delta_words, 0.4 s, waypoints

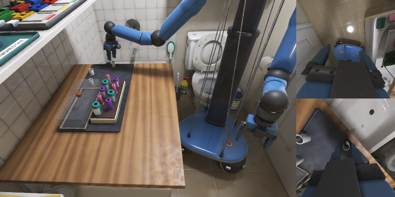R -290 603 1161, -14 98 10, 59 0 81, 38. L 401 628 432, 0 100 0, -89 0 46, 94. Camera 683, -3 66 75, 100 4 0

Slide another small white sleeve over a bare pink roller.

R right 2 down 19 cw 6 L right 0 ccw 1
